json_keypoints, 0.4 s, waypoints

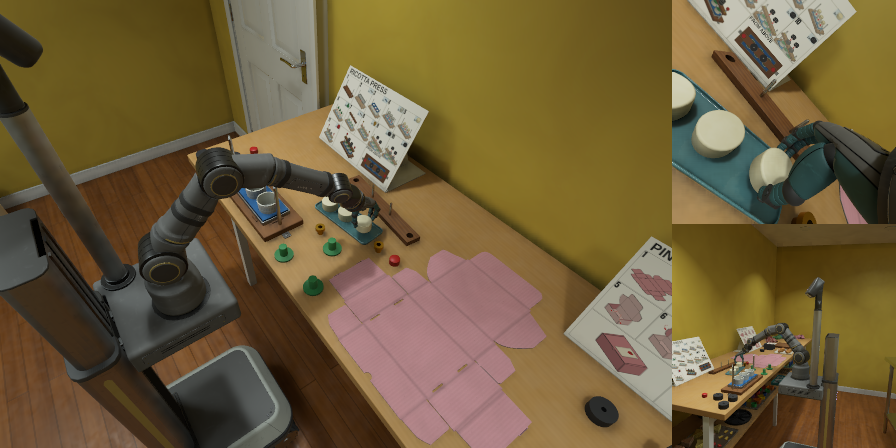R 612 -77 929, 0 0 -100, 100 1 0, 46, tips 13 9 105, 20 67 105, 5 67 106. Base. Camera 42 -739 1780, 41 58 -71, 82 -58 0
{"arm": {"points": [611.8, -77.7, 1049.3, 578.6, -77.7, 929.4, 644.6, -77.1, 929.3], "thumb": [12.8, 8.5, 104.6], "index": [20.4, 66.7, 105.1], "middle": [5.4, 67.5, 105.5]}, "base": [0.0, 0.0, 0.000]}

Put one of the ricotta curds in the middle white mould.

{"arm": {"points": [563.2, -13.8, 1105.0, 538.0, -17.0, 985.0, 588.5, -10.3, 985.0], "thumb": [12.7, 12.9, 104.9], "index": [20.2, 64.1, 104.9], "middle": [5.4, 64.5, 105.2]}, "base": [-0.4, 0.0, 0.000]}
